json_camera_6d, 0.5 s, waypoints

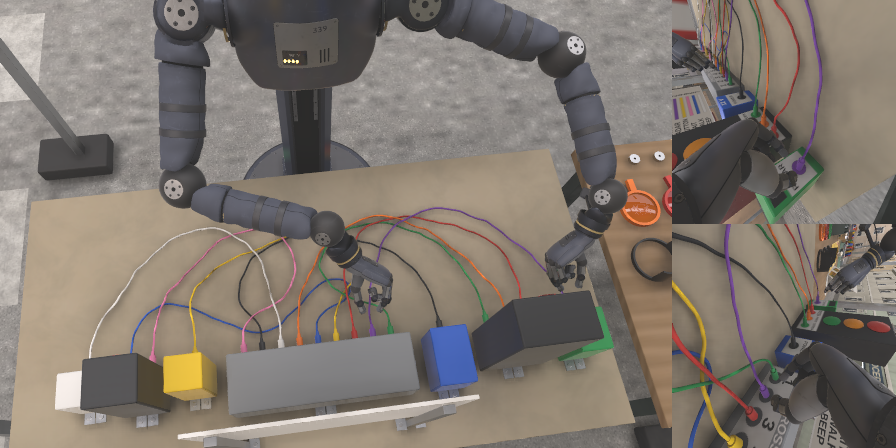R 78 182 1208, -2 94 34, 98 -5 20, 12, tips 15 28 124, 15 66 125, 7 43 74, -10 40 66, -22 40 58. L 524 135 1240, 31 89 33, 94 -23 -25, 12, tips 15 -28 125, 15 -66 126, 6 -43 74, -10 -41 64, -22 -40 58. Base. Camera 1274, 2 -39 -92
{"right": {"position": [0.078, 0.182, 1.208], "rotation": [-0.204, -0.332, 0.921, 0.979, -0.054, 0.198], "gripper": 0.012, "thumb": [0.015, 0.028, 0.124], "index": [0.015, 0.066, 0.125], "middle": [0.007, 0.043, 0.074], "ring": [-0.010, 0.040, 0.066], "little": [-0.022, 0.040, 0.058]}, "left": {"position": [0.524, 0.135, 1.240], "rotation": [0.147, -0.388, 0.910, 0.939, -0.233, -0.251], "gripper": 0.012, "thumb": [0.015, -0.028, 0.125], "index": [0.015, -0.066, 0.126], "middle": [0.006, -0.043, 0.074], "ring": [-0.010, -0.041, 0.064], "little": [-0.022, -0.040, 0.058]}, "base": [0.000, 0.000, 0.000]}

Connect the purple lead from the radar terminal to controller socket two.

{"right": {"position": [0.070, 0.087, 1.168], "rotation": [-0.205, -0.333, 0.920, 0.979, -0.053, 0.199], "gripper": 0.041, "thumb": [0.015, 0.008, 0.124], "index": [0.015, 0.086, 0.125], "middle": [0.006, 0.043, 0.074], "ring": [-0.010, 0.040, 0.066], "little": [-0.021, 0.039, 0.060]}, "left": {"position": [0.516, 0.039, 1.201], "rotation": [0.146, -0.387, 0.911, 0.941, -0.231, -0.249], "gripper": 0.041, "thumb": [0.015, -0.008, 0.125], "index": [0.015, -0.086, 0.126], "middle": [0.006, -0.043, 0.074], "ring": [-0.010, -0.041, 0.066], "little": [-0.021, -0.040, 0.060]}, "base": [0.000, 0.000, 0.001]}
